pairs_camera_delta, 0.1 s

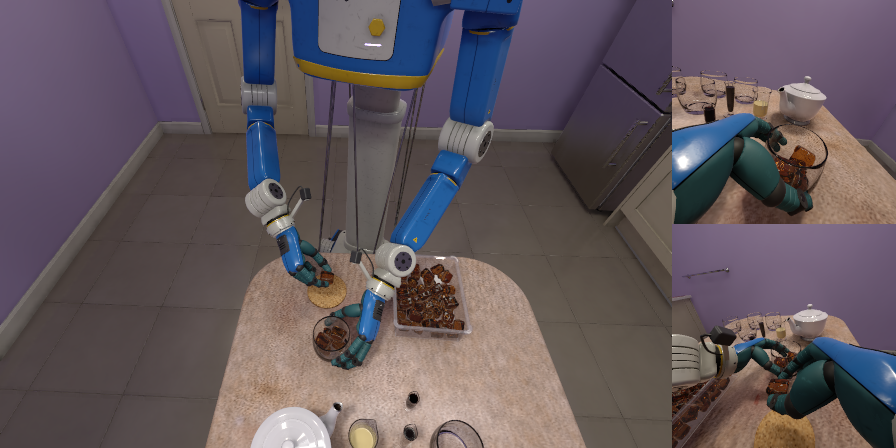R -25 118 763, 72 54 42, -16 73 -67, 11, tips 15 30 124, 16 68 126, 6 44 70. L -5 253 722, -77 55 33, -22 -71 66, 77, tips 15 -1 124, 21 -93 126, 4 -93 125. Base. Camera 740, 0 -68 -73

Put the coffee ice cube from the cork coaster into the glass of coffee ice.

R: position x=+5 y=+10 z=-45 rotation rx=+0.0 ry=+1.3 rz=+2.9 grip=-3 thumb thumb_x=+0 thumb_y=+2 thumb_z=+0 index index_x=+0 index_y=-2 index_z=-1 middle middle_x=+0 middle_y=+0 middle_z=+0 | L: position x=+0 y=+0 z=+0 grip=-14 thumb thumb_x=+0 thumb_y=-11 thumb_z=+1 index index_x=+0 index_y=+7 index_z=+1 middle middle_x=+0 middle_y=+4 middle_z=+0 | base forward=+0 left=+0 turn_left=+0.0
